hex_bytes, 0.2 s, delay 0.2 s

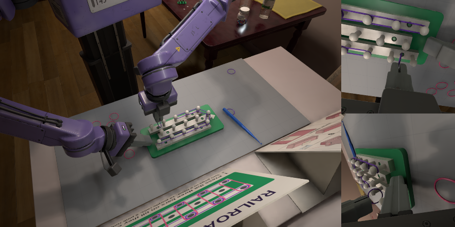R -81 580 343, 71 62 33, -56 78 -27, 0. L -46 532 401, -6 99 13, -91 0 -42, 2. Base. Camera 612, -1 79 61, 100 1 0

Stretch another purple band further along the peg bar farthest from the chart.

800800800800800800FF480A6FF804800800800F71800800800
